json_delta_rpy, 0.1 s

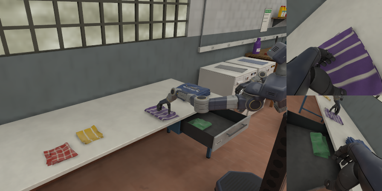R 362 -288 922, 12 17 -98, 56 80 21, 52, tips 15 14 124, 22 80 126, 4 80 125, -13 81 122, -27 83 109. L 678 352 840, 0 0 -100, -99 -12 0, 77, tips 15 -1 125, 21 -93 126, 4 -94 125, -13 -93 122, -27 -91 108. Base. Camera -355 1397 1611, 72 -57 -40, -62 -79 0

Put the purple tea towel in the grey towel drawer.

{"left": {"position": {"x": -11.8, "y": 0.9, "z": 3.6}, "rotation": {"roll": 0.0, "pitch": -0.1, "yaw": -1.0}, "grip": 0.92, "thumb": {"thumb_x": 0.7, "thumb_y": 6.0, "thumb_z": -0.9}, "index": {"index_x": 0.0, "index_y": -5.4, "index_z": 0.1}, "middle": {"middle_x": -0.2, "middle_y": -6.5, "middle_z": 0.0}, "ring": {"ring_x": 0.0, "ring_y": -6.1, "ring_z": 0.1}, "little": {"little_x": -0.5, "little_y": -4.5, "little_z": -1.9}}}
